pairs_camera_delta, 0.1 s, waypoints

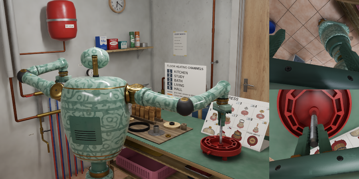R 501 197 1510, 3 98 21, -32 -19 93, 15. L -522 15 1963, 3 98 21, 98 1 -22, 110. Base. Camera 714, -3 -98 -21

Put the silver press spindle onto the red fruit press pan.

R: position x=-1 y=-1 z=+0 rotation rx=-0.1 ry=-0.3 rz=-0.5 grip=-15 | L: position x=+0 y=+0 z=+1 | base forward=+0 left=+0 turn_left=+0.0
